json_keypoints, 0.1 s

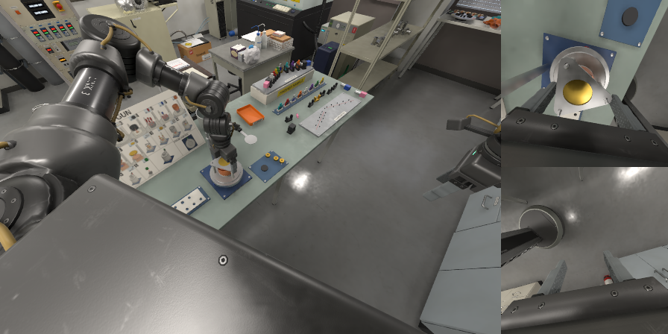R 479 -310 1181, 0 0 -100, 88 -48 0, 69. L 444 291 984, 0 0 -100, -39 -92 0, 98. Base. Camera 115 30 1546, 51 23 -82, 41 -91 0
{"right": {"points": [479.3, -309.5, 1301.4, 440.4, -288.1, 1181.4, 518.2, -331.1, 1181.4]}, "left": {"points": [444.5, 291.7, 1104.1, 420.7, 237.2, 984.4, 467.2, 345.6, 983.9]}, "base": [0.0, 0.0, 0.000]}

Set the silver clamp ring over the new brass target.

{"right": {"points": [479.6, -309.5, 1301.4, 440.6, -288.1, 1181.4, 518.4, -331.1, 1181.4]}, "left": {"points": [444.4, 291.6, 1104.0, 418.9, 232.6, 984.2, 469.3, 350.2, 983.8]}}
